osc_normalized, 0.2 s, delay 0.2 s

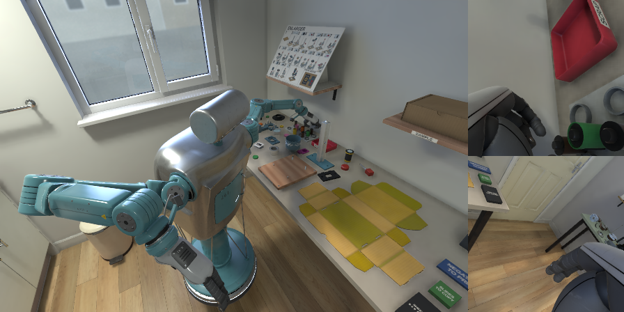R 382 -385 1042, 0 0 -100, 100 0 0, 96, tips 15 -12 123, 21 106 124, 4 106 125. L 245 843 812, -4 44 -90, -100 -8 0, 16, tips 17 -25 106, 17 -69 108, 6 -44 74. Base. Camera 607 -516 1541, -50 65 -57, 82 56 -9

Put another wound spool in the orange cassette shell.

[0.000, 0.000, 0.000, 0.000, 0.000, 0.000, -1.00, 0.000, 0.000, 0.000, 0.000, 0.000, 0.000, 0.000, 0.000, 0.000, 0.001, 0.000, -0.029, 0.000, 0.000, 0.000, 0.85, 0.000, -0.008, 0.000, 0.004, 0.016, 0.000, 0.000, 0.000, 0.000, 0.000, 0.000, 0.000]
